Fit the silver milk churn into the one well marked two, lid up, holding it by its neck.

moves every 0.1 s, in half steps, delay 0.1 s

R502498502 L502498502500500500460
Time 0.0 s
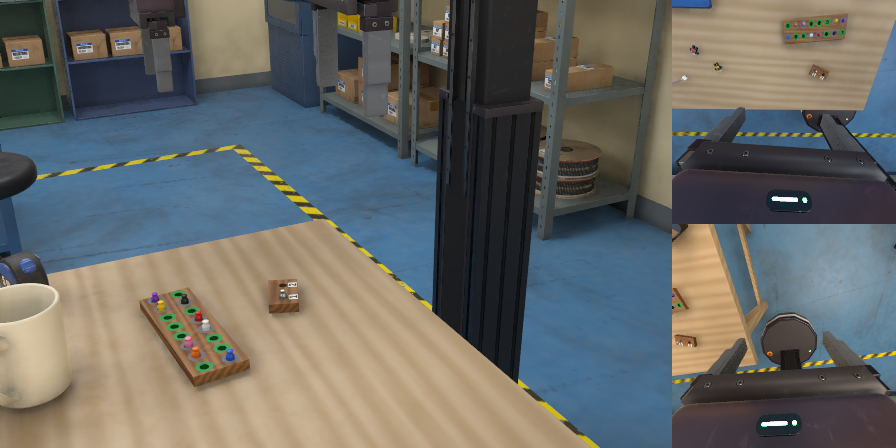C524 R433563522500600500465500594110e484534592 L500546425500600500465500594110e561434437

L491506513498496502460
L476518530497492504460
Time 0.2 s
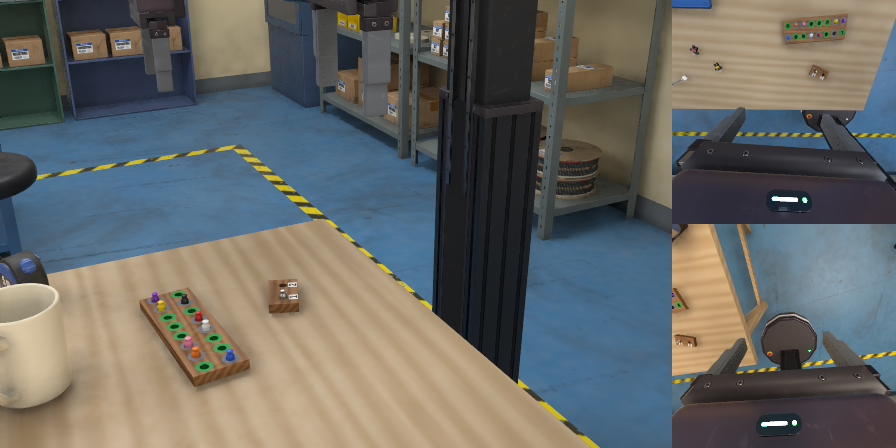C524 R433563521500600500465500594110e484534592 L500546425500600500465500594110e561434437

L461536545497488507500
L451556554494484509460
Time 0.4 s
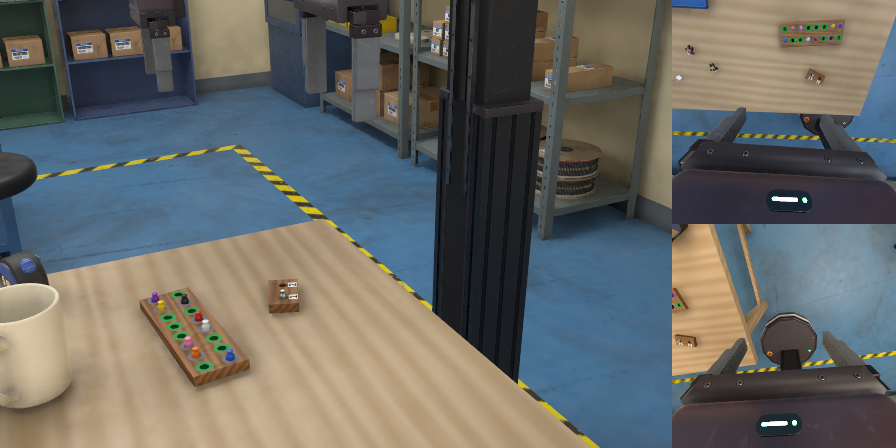C524 R433563521500600500465500594110e484534592 L496549429498600499461500592100e560437436

L456560547494484509460
L472554531495486507460
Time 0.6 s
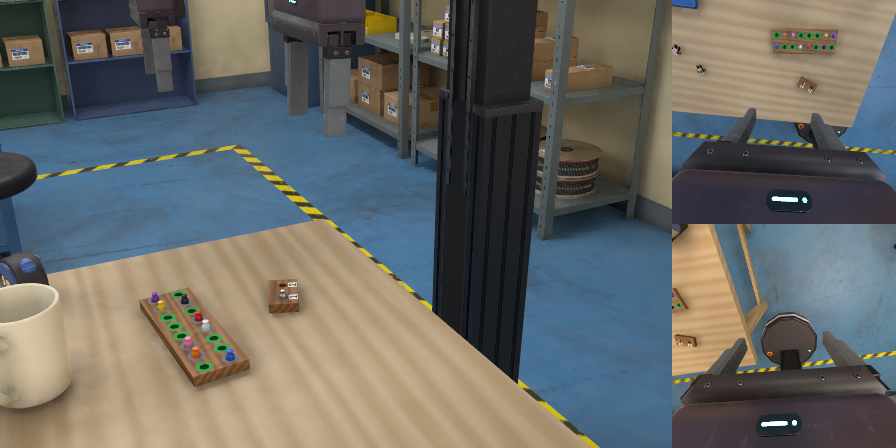C524 R433563522500600500465500594110e484534592 L490556435495600497455501590071e559448433

L481548523495488507460e520646514
L483552525495488507500e501598516
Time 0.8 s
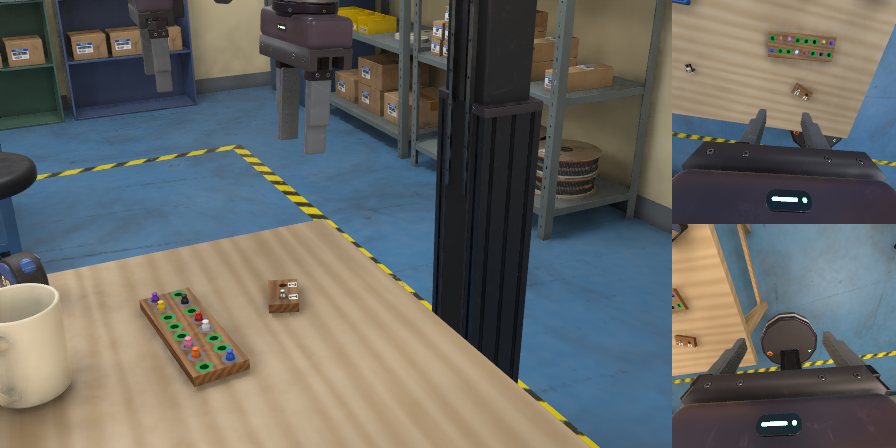C524 R433563521500600500465500594110e484534592 L487562437492600495451501587043e562468432

L476568528494486509500
L472586529494484509500
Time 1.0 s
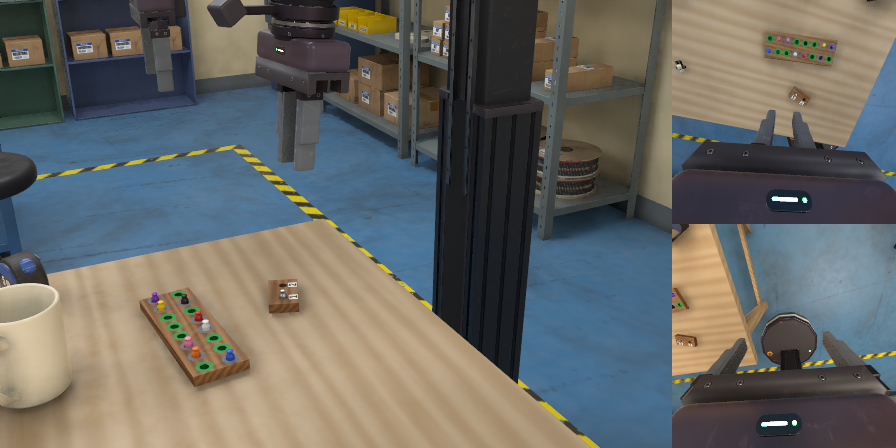C524 R433563521500600500465500594110e484533592 L485569439490599492446501584024e562478434

L477594522494482511500
L482596517494480511500
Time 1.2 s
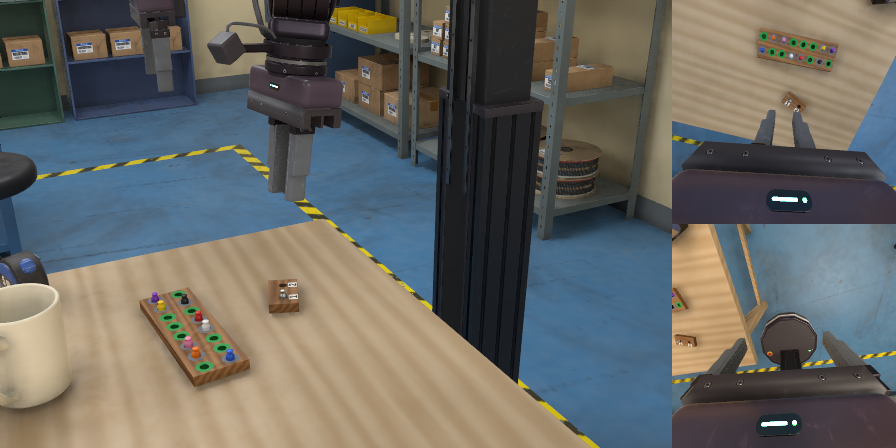C524 R433563522500600500465500594110e484534592 L482579442487599489441501581024e561488437

L492588511492482509500
L495572505492486509500
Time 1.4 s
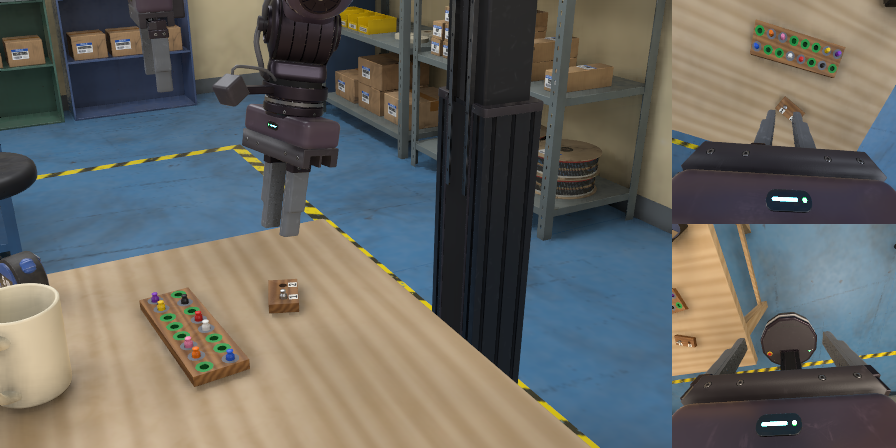C524 R433563522500600500465500594110e484534592 L480590444485598486435501576024e562496441

L499554504495490507500
L500536502497494506500
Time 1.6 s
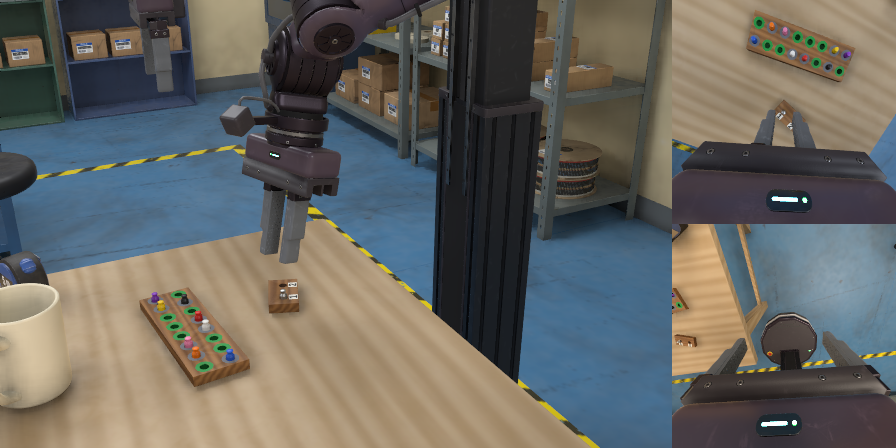C524 R433563521500600500465500594110e484534592 L479598444483597483431501572024e562501443

L500516500
L502504500500498502500
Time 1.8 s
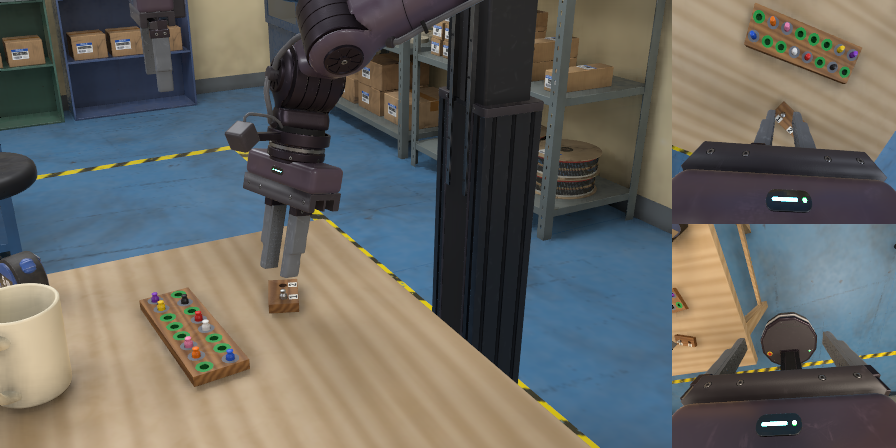C524 R433563522500600500465500594110e484534592 L479601444482597482430501571024e562503445

hold
hold
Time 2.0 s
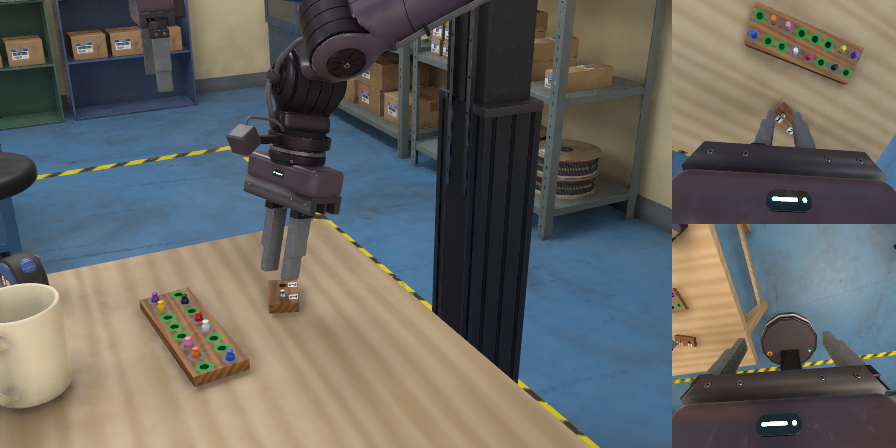C524 R433563521500600500465500594110e484534592 L479601444482597482429500571024e563503445

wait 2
L501496504
hold
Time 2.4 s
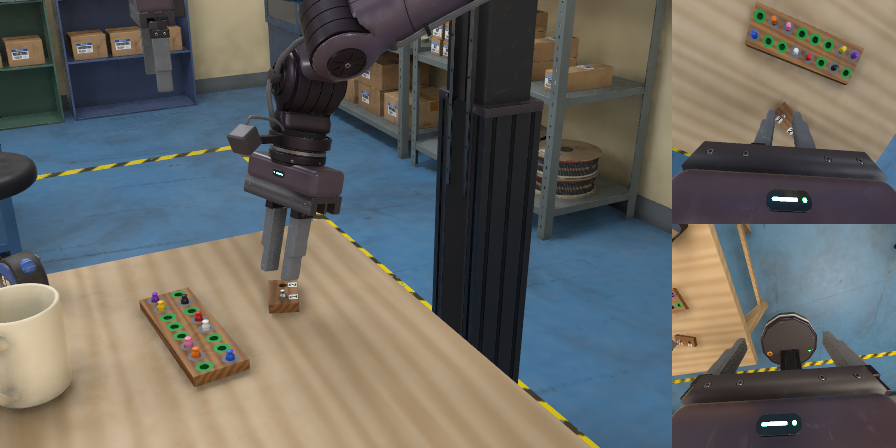C524 R433563521500600500465500594110e484534592 L479601444482597482429500571024e563503445

L501496504
hold
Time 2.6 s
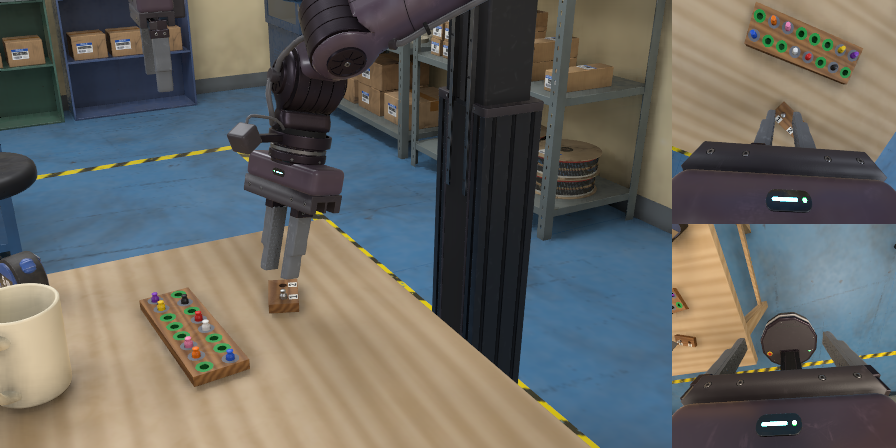C524 R433563521500600500465500594110e484534592 L479601444482597482429500571024e563503445

hold
L502500502
L502514500
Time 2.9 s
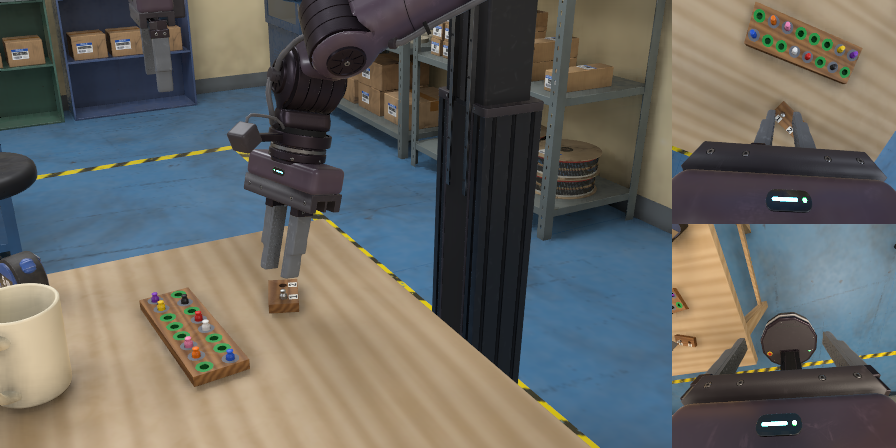C524 R433563521500600500465500594110e484534592 L479601444482597482429500571024e563503445

L502528500
L502528500
